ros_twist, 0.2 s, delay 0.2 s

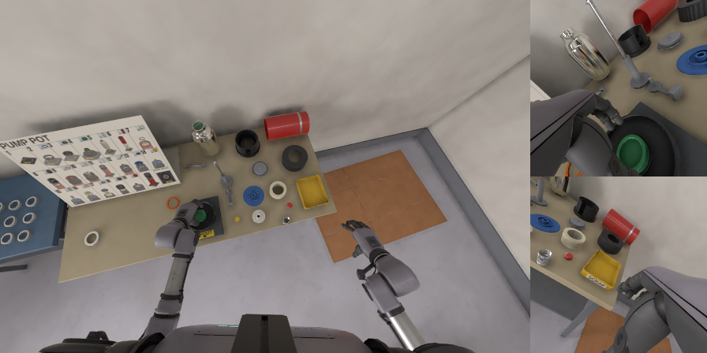R 230 -340 173, 0 0 -100, 99 15 0, 96, tips 15 -12 123, 26 105 124, 5 106 125, -16 106 122, -40 102 103. L 327 317 85, 0 -1 -100, -100 -1 0, 65, tips 15 -7 124, 24 -86 125, 5 -87 125, -11 -40 66, -27 -38 59. Base. Camera 215 1 924, 35 1 -94, 2 -100 0

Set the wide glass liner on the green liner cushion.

right_twist: {linear: {x: 0.000, y: 0.000, z: 0.000}, angular: {x: 0.00, y: 0.00, z: 0.00}}
right_gripper: {position: 0.096}
right_thumb: {thumb_x: 0.000, thumb_y: 0.000, thumb_z: 0.000}
right_index: {index_x: 0.000, index_y: 0.000, index_z: 0.000}
right_middle: {middle_x: 0.000, middle_y: 0.000, middle_z: 0.000}
right_ring: {ring_x: 0.000, ring_y: 0.000, ring_z: 0.000}
right_little: {little_x: 0.000, little_y: 0.000, little_z: 0.000}
left_twist: {linear: {x: 0.144, y: 0.008, z: 0.114}, angular: {x: 0.00, y: 0.00, z: 0.00}}
left_gripper: {position: 0.069}
left_thumb: {thumb_x: 0.000, thumb_y: 0.000, thumb_z: 0.000}
left_index: {index_x: 0.000, index_y: 0.000, index_z: 0.000}
left_middle: {middle_x: 0.000, middle_y: 0.000, middle_z: 0.000}
left_ring: {ring_x: 0.000, ring_y: 0.000, ring_z: 0.000}
left_little: {little_x: 0.000, little_y: 0.000, little_z: 0.000}
cmd_vel: {linear: {x: 0.000, y: 0.000}, angular: {z: 0.00}}
